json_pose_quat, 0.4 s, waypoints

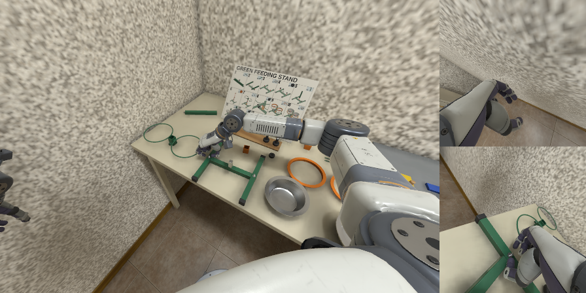R 559 -130 876, -1 0 -100, 42 91 0, 11, tips 18 28 107, 18 66 108, 6 43 74, -10 40 65, -22 39 59. L 459 476 945, 6 0 -100, 2 -100 1, 38, tips 15 -20 124, 24 -73 125, 7 -74 125, -10 -40 66, -22 -39 59. Base. Head -20 46. Camera 126 -27 1403, 65 -23 -72, -34 -94 0
{"right": {"position": [0.559, -0.130, 0.876], "rotation": [0.003, -0.216, -0.976, 0.000], "gripper": 0.011, "thumb": [0.018, 0.028, 0.107], "index": [0.018, 0.066, 0.108], "middle": [0.006, 0.043, 0.074], "ring": [-0.010, 0.040, 0.065], "little": [-0.022, 0.039, 0.059]}, "left": {"position": [0.459, 0.476, 0.945], "rotation": [0.003, 0.999, 0.012, 0.030], "gripper": 0.038, "thumb": [0.015, -0.020, 0.124], "index": [0.024, -0.073, 0.125], "middle": [0.007, -0.074, 0.125], "ring": [-0.010, -0.040, 0.066], "little": [-0.022, -0.039, 0.059]}, "base": [0.000, 0.000, 0.000], "head": [-0.346, 0.806]}

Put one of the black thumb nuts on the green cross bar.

{"right": {"position": [0.559, -0.131, 0.924], "thumb": [0.018, 0.029, 0.107], "ring": [-0.010, 0.040, 0.066], "little": [-0.021, 0.039, 0.060]}, "left": {"position": [0.458, 0.476, 0.945], "rotation": [0.002, 0.999, 0.012, 0.030], "middle": [0.006, -0.074, 0.125], "little": [-0.021, -0.039, 0.059]}}
